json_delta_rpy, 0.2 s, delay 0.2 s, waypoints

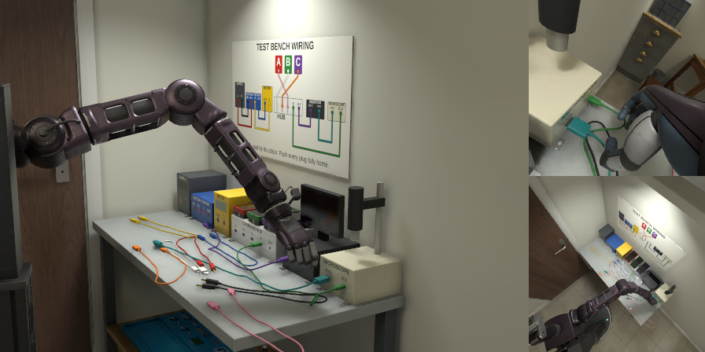R -66 -703 75, 7 -24 -97, -96 -28 0, 16, tips 14 19 90, 14 60 91, 5 36 62, -9 34 56, -18 33 50. Base. Camera -1281 -290 523, 95 -25 -19, -25 -97 0

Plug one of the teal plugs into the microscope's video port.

{"arm": {"position": {"x": 8.9, "y": -27.9, "z": -36.9}, "rotation": {"roll": -0.2, "pitch": 0.0, "yaw": -0.4}, "grip": 0.21, "thumb": {"thumb_x": -1.1, "thumb_y": -0.9, "thumb_z": 0.1}, "index": {"index_x": -0.6, "index_y": -0.1, "index_z": 0.0}, "middle": {"middle_x": 0.0, "middle_y": 0.0, "middle_z": -1.6}, "ring": {"ring_x": 0.0, "ring_y": 0.1, "ring_z": 0.0}, "little": {"little_x": 0.2, "little_y": 0.4, "little_z": -0.2}}, "base": {"forward": 0.1, "left": 0.0, "turn_left": 0.0}}
